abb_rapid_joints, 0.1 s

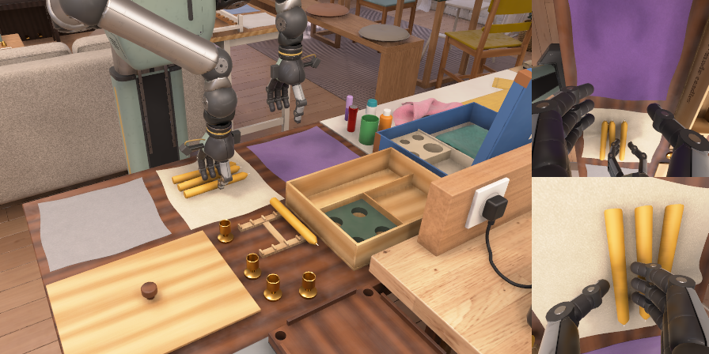R joints 109 11 -127 97 -56 24 -4, 478 -58 833, -17 0 -99, -98 3 17, 27, tips 0 -23 145, 23 22 146, 0 21 147, -23 21 146. L joints 122 37 -116 120 -72 18 -14, 461 175 955, 0 -1 -100, 100 -6 0, 70, tips 0 45 145, 23 -42 147, 0 -42 147, -23 -42 147. Torso joints 677. Base. Camera 1394 -515 1505, -70 46 -55, 55 83 0
T_ROB_R: MoveAbsJ [109.1,11.1,-127.0,97.3,-55.8,24.3,-3.9], vmax, fine, tool0;
T_ROB_R: g_MoveTo 26.9;
T_ROB_R: Set_thumb [0.0,-23.3,144.8];
T_ROB_R: Set_index [23.0,21.6,146.3];
T_ROB_R: Set_middle [0.0,21.3,146.5];
T_ROB_R: Set_ring [-23.0,21.0,146.5];
T_ROB_L: MoveAbsJ [121.5,37.3,-116.1,119.7,-72.2,18.2,-13.5], vmax, fine, tool0;
T_ROB_L: g_MoveTo 70.0;
T_ROB_L: Set_thumb [0.0,45.2,145.3];
T_ROB_L: Set_index [23.0,-42.5,146.8];
T_ROB_L: Set_middle [0.0,-42.5,146.8];
T_ROB_L: Set_ring [-23.0,-42.5,146.8];
Set_torso [677.5];
Set_base [0.0,0.0,0.0];

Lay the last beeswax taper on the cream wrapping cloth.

T_ROB_R: MoveAbsJ [111.9,11.7,-125.5,97.9,-57.6,26.9,-4.1], vmax, fine, tool0;
T_ROB_R: Set_thumb [0.0,-22.6,144.7];
T_ROB_R: Set_index [23.0,20.8,146.3];
T_ROB_R: Set_middle [0.0,20.9,146.5];
T_ROB_R: Set_ring [-23.0,21.2,146.4];
T_ROB_L: Set_thumb [0.0,44.8,145.3];
T_ROB_L: Set_index [23.0,-42.8,146.9];
T_ROB_L: Set_middle [0.0,-42.8,146.9];
T_ROB_L: Set_ring [-23.0,-42.8,146.9];
